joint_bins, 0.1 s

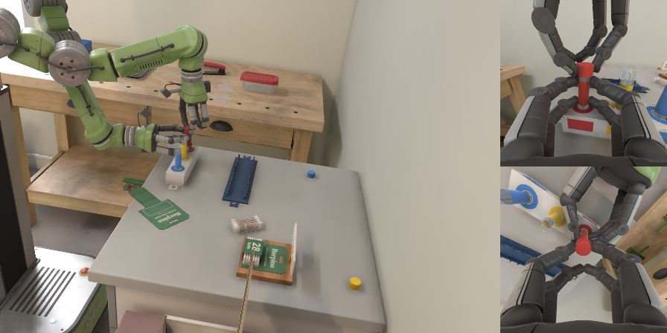R joints -25 24 30 55 135 128 35, 579 41 114, 8 6 -99, -57 82 0, 18, tips 18 -17 147, 18 17 146, -18 6 142, -18 -6 142. L joints -42 -21 57 23 48 68 20, 560 31 68, 99 16 1, 16 -99 0, 12, tips 18 14 146, 18 -13 146, -18 -14 146, -18 14 146. Torso joints 844. Base. Camera 831 -1124 679, -5 87 -50, 99 13 11

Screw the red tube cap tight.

127 129 124 131 122 131 168 7 128 128 128 128 128 128 128 128 128 128 128 128 128 128 128 128 128 128 128 0 128 128 128 128 128 128 128 128 128 128 128 128 128 128 128 128
